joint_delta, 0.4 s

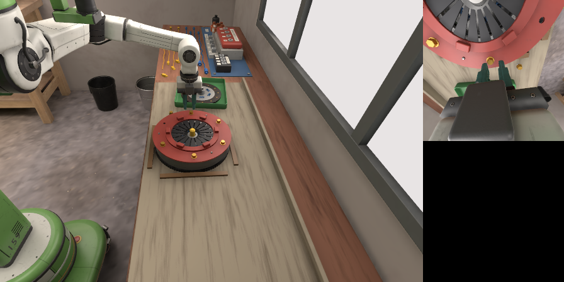R joints -92 85 102 85 -86 -77 89, 679 374 131, 0 0 -100, -99 -11 0, 24. Torso joints 543. Base. Camera 734 -451 696, 4 73 -68, 100 0 6

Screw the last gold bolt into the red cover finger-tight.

R452502495516502494032500 T499 B500500500
